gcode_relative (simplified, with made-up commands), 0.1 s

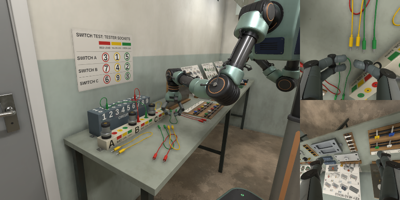R 428 -293 223, 42 -15 -89, -5 98 -19, 126, tips 0 -75 146, 12 74 147, -12 74 147. L 386 365 62, 2 -1 -100, 57 82 0, 14, tips 0 16 130, 12 -15 130, -12 -15 131. Base. Camera -305 993 420, 79 -54 -28, -56 -83 1

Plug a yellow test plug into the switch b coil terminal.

T2 G91 G1 X-0.2 Y-0.4 Z-5.0 A0.0 B0.0 C0.0 S13.8
